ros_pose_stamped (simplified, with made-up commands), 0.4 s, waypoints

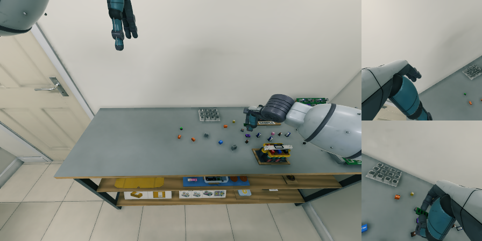R 678 -385 120, 0 0 -100, 95 -30 1, 3, tips 24 40 133, 27 72 135, 9 55 78. L 657 160 552, 0 0 -100, -100 0 0, 119, tips 21 14 152, 30 -130 154, 6 -130 154. Base. Camera 188 -1 648, 72 -1 -70, -2 -100 0
right_pose: {position: {x: 0.6784, y: -0.3846, z: 0.1197}, orientation: {x: 0.806, y: 0.592, z: 0.000, w: 0.003}}
right_gripper: {position: 0.0032}
right_thumb: {thumb_x: 0.0243, thumb_y: 0.0400, thumb_z: 0.1331}
right_index: {index_x: 0.0274, index_y: 0.0718, index_z: 0.1352}
right_middle: {middle_x: 0.0086, middle_y: 0.0554, middle_z: 0.0782}
left_pose: {position: {x: 0.6565, y: 0.1597, z: 0.5520}, orientation: {x: -0.707, y: 0.707, z: 0.002, w: 0.000}}
left_gripper: {position: 0.1190}
left_thumb: {thumb_x: 0.0215, thumb_y: 0.0136, thumb_z: 0.1519}
left_index: {index_x: 0.0299, index_y: -0.1296, index_z: 0.1536}
left_middle: {middle_x: 0.0058, middle_y: -0.1301, middle_z: 0.1545}
base: {forward: 0.0000, left: 0.0000, turn_left: 0.000}

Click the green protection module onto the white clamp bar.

right_pose: {position: {x: 0.5934, y: -0.4703, z: 0.1299}, orientation: {x: 0.753, y: 0.658, z: 0.003, w: -0.002}}
right_gripper: {position: 0.0000}
right_thumb: {thumb_x: 0.0246, thumb_y: 0.0434, thumb_z: 0.1315}
right_index: {index_x: 0.0280, index_y: 0.0683, index_z: 0.1334}
right_middle: {middle_x: 0.0086, middle_y: 0.0554, middle_z: 0.0781}
left_pose: {position: {x: 0.6552, y: 0.1590, z: 0.5528}, orientation: {x: -0.707, y: 0.707, z: 0.002, w: 0.001}}
base: {forward: -0.0001, left: 0.0000, turn_left: 0.000}
